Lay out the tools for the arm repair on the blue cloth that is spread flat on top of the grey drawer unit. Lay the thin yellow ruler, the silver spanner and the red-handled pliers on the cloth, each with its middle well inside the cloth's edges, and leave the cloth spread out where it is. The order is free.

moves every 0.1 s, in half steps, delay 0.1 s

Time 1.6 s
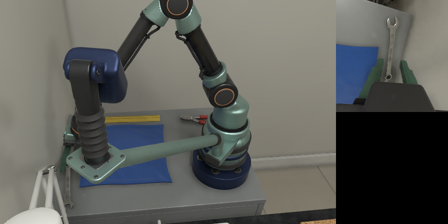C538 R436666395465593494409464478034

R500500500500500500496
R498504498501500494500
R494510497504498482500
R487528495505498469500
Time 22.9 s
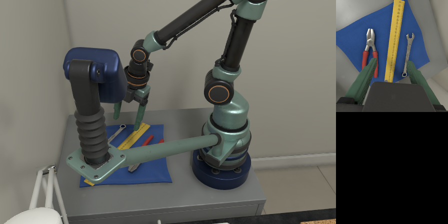C538 R472646425478598503413479545059

hold
hold
hold
hold
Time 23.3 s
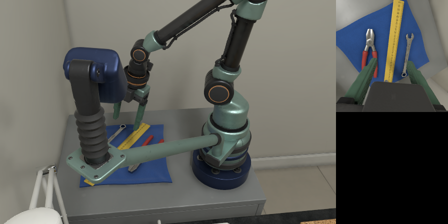C538 R472646425478598503413479545059

hold
hold
hold
hold
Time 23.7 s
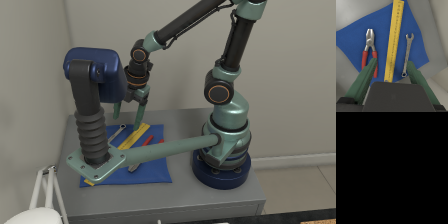C538 R472647425478598503413479545059

done
